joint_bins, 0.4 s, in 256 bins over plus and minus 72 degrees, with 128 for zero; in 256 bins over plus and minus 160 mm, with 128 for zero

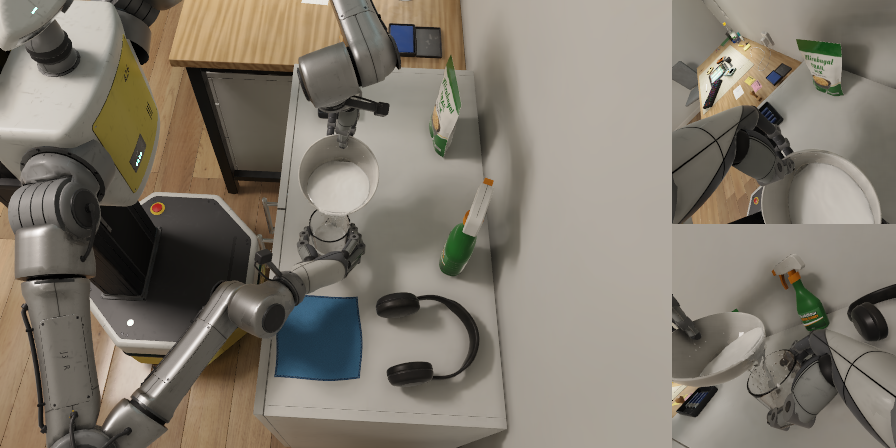R joints 16 72 -36 138 36 -21 103, 514 -158 58, 0 91 -42, 100 0 0, 69, tips 12 8 134, 25 93 136, 7 94 135, -11 92 131. L joints 118 31 -93 83 -70 102 -31, 533 -28 187, -4 -21 -98, -17 -96 22, 1, tips 17 -43 133, 24 -60 135, 6 -59 135, -11 -59 131. Torso joints 551. Camera 541 -616 976, -2 46 -89, 100 5 1

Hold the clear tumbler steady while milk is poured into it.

128 128 128 128 128 128 128 131 128 128 128 128 128 128 128 128 128 128 128 128 133 127 121 127 132 125 126 0 128 128 128 128 128 128 128 128 128 128 128 128 128
